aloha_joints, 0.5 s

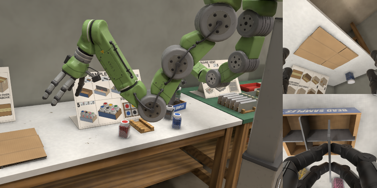R joints 20 7 31 68 148 110 42, 579 -366 115, 27 -4 -96, 14 99 0, 0, tips 18 -6 146, 18 6 145, -18 6 146, -18 -6 146. L joints 37 38 -28 135 107 165 2, 477 486 302, 39 25 -89, -41 91 8, 126, tips 18 74 147, 18 -74 147, -18 -74 147, -18 74 147. Torso joints 848. Base. Camera -274 974 594, 60 -74 -30, -76 -64 7
[0.648, 0.671, -0.483, 2.359, 1.861, 2.885, 0.036, 1.00, 0.018, 0.074, 0.147, 0.018, -0.074, 0.147, -0.018, -0.074, 0.147, -0.018, 0.074, 0.147, 0.358, 0.128, 0.538, 1.189, 2.581, 1.922, 0.742, 0.00, 0.018, -0.006, 0.146, 0.018, 0.006, 0.145, -0.018, 0.006, 0.146, -0.018, -0.006, 0.146, 0.848, 0.000, 0.000, 0.000]

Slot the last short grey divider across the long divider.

[0.647, 0.673, -0.485, 2.359, 1.858, 2.889, 0.033, 1.00, 0.018, 0.074, 0.147, 0.018, -0.074, 0.147, -0.018, -0.074, 0.147, -0.018, 0.074, 0.147, 0.354, 0.129, 0.515, 1.186, 2.599, 1.875, 0.765, 0.00, 0.018, 0.014, 0.135, 0.018, -0.022, 0.128, -0.018, -0.025, 0.126, -0.018, 0.025, 0.126, 0.848, 0.000, 0.000, 0.000]
